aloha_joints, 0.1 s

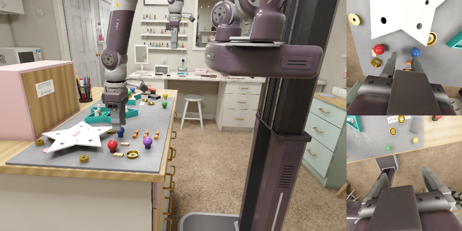R joints 42 7 16 120 0 37 -42, 285 -392 326, 0 0 -100, 0 -100 0, 94. L joints -13 49 32 82 1 16 12, 445 101 73, 0 0 -100, 0 -100 0, 43. Torso joints 870. Base. Camera 227 734 348, 5 -94 -35, -100 -6 2
[-0.220, 0.862, 0.554, 1.438, 0.013, 0.282, 0.209, 0.46, 0.734, 0.114, 0.276, 2.101, -0.001, 0.651, -0.734, 1.00, 0.870, 0.000, 0.000, 0.000]

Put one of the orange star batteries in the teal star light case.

[-0.267, 0.885, 0.534, 1.404, 0.011, 0.312, 0.257, 0.46, 0.735, 0.115, 0.276, 2.100, 0.000, 0.652, -0.734, 1.00, 0.870, 0.000, 0.000, 0.000]
